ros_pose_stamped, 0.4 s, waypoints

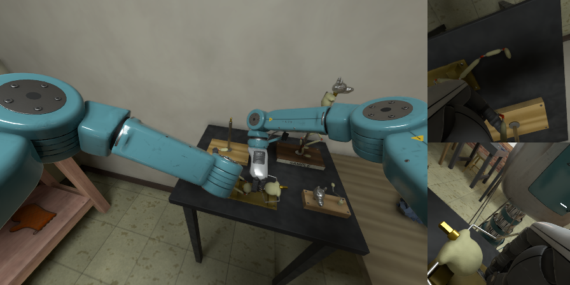R 458 -190 912, -5 -4 -100, -94 33 3, 0, tips 14 46 124, 21 54 126, 4 53 125. L 530 -63 1005, 99 -3 -10, 11 27 96, 9, tips 19 -29 124, 15 -62 124, 7 -44 63. Base. Head -6 40. Camera 150 -9 1379, 76 -8 -64, -10 -99 0
right_pose: {position: {x: 0.4579, y: -0.1905, z: 0.9118}, orientation: {x: 0.577, y: -0.816, z: 0.001, w: 0.030}}
right_gripper: {position: 0.0000}
right_thumb: {thumb_x: 0.0144, thumb_y: 0.0457, thumb_z: 0.1236}
right_index: {index_x: 0.0214, index_y: 0.0538, index_z: 0.1257}
right_middle: {middle_x: 0.0041, middle_y: 0.0530, middle_z: 0.1251}
left_pose: {position: {x: 0.5304, y: -0.0631, z: 1.0050}, orientation: {x: 0.458, y: 0.584, z: 0.396, w: 0.540}}
left_gripper: {position: 0.0089}
left_thumb: {thumb_x: 0.0187, thumb_y: -0.0294, thumb_z: 0.1243}
left_index: {index_x: 0.0154, index_y: -0.0622, index_z: 0.1245}
left_middle: {middle_x: 0.0068, middle_y: -0.0444, middle_z: 0.0627}
base: {forward: 0.0000, left: 0.0000, turn_left: 0.000}
head: {pan: -0.105, tilt: 0.697}

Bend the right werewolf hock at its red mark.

right_pose: {position: {x: 0.4578, y: -0.1914, z: 0.9060}, orientation: {x: 0.577, y: -0.816, z: 0.001, w: 0.030}}
right_thumb: {thumb_x: 0.0160, thumb_y: 0.0502, thumb_z: 0.1222}
right_index: {index_x: 0.0207, index_y: 0.0481, index_z: 0.1236}
right_middle: {middle_x: 0.0043, middle_y: 0.0509, middle_z: 0.1248}
left_pose: {position: {x: 0.5289, y: -0.0667, z: 1.0015}, orientation: {x: 0.481, y: 0.550, z: 0.438, w: 0.523}}
left_gripper: {position: 0.0000}
left_thumb: {thumb_x: 0.0159, thumb_y: -0.0388, thumb_z: 0.1214}
left_index: {index_x: 0.0163, index_y: -0.0545, index_z: 0.1226}
left_middle: {middle_x: 0.0068, middle_y: -0.0444, middle_z: 0.0625}
head: {pan: -0.102, tilt: 0.696}
